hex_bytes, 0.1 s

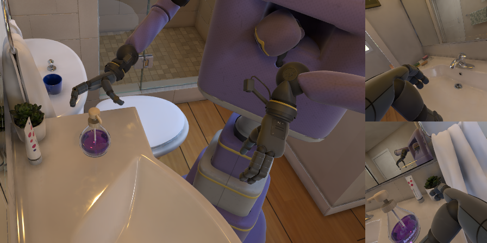R -134 775 764, 15 42 -89, -99 0 -17, 83, tips 17 -29 93, 26 110 94, 7 110 94. L 232 595 463, -29 95 -11, 5 13 99, 65, tips 17 0 106, 26 -80 107, 7 -80 107. Camera 858, 11 72 68, 99 -15 0

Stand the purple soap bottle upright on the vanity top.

8078067F980080080000080080080080080080080080080080080080080080080036D800800800800800800800800800
